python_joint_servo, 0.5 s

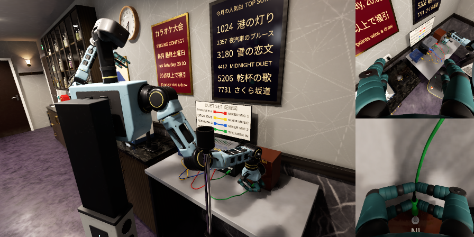R joints -7 26 33 75 25 -84 -104, 304 -555 17, 1 0 -100, 38 93 0, 0, tips 19 -5 108, 19 7 108, -19 10 107, -19 -12 108. L joints 102 58 -44 80 -63 103 -112, 468 266 696, 33 -68 -66, -90 -43 0, 112, tips 19 66 131, 19 -66 131, -19 -66 131, -19 66 131. Torso joints 848. Base. Camera -527 -589 651, 86 43 -28, 42 -90 -8
right.servo_j([-0.116, 0.447, 0.573, 1.307, 0.441, -1.458, -1.810])
right.gripper.move(0.000)
right.move_thumb(0.019, -0.005, 0.108)
right.move_index(0.019, 0.007, 0.108)
right.move_middle(-0.019, 0.010, 0.107)
right.move_ring(-0.019, -0.012, 0.108)
left.servo_j([1.779, 1.007, -0.767, 1.398, -1.102, 1.804, -1.956])
left.gripper.move(0.112)
left.move_thumb(0.019, 0.066, 0.131)
left.move_index(0.019, -0.066, 0.131)
left.move_middle(-0.019, -0.066, 0.131)
left.move_ring(-0.019, 0.066, 0.131)
torso.move(0.848)
base.move(0.000, 0.000, 0.000)

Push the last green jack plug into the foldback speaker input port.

right.servo_j([0.017, 0.497, 0.513, 1.150, 0.423, -1.430, -1.812])
right.move_thumb(0.019, 0.009, 0.094)
right.move_index(0.019, -0.014, 0.086)
right.move_middle(-0.019, -0.010, 0.089)
right.move_ring(-0.019, 0.009, 0.088)
left.servo_j([1.779, 0.999, -0.771, 1.389, -1.107, 1.803, -1.961])
base.move(0.000, 0.000, -0.001)
